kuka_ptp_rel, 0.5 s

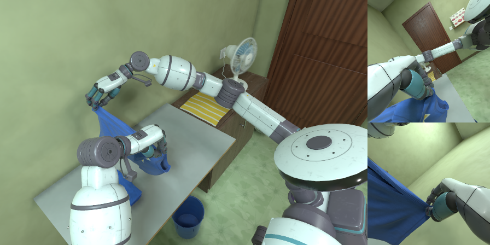R joints 135 18 -70 56 -60 53 127, 967 107 387, 37 44 -82, 8 87 49, 1, tips 22 56 150, 30 78 154, 6 76 154. L joints 116 52 -41 104 132 -82 -32, 607 148 369, -3 -39 -92, 9 92 -39, 0, tips 19 -46 154, 30 -62 155, 7 -60 154. Torso joints 288. Camera 267 518 970, 40 -61 -69, -84 -54 0

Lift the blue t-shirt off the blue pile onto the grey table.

R: PTP_REL {A1 -1.53, A2 2.83, A3 -0.42, A4 2.53, A5 0.22, A6 1.24, A7 -0.49}
R: GRIP(0.0)
L: PTP_REL {A1 -1.43, A2 -0.26, A3 -2.64, A4 2.97, A5 -2.79, A6 2.57, A7 -0.16}
L: GRIP(0.6)
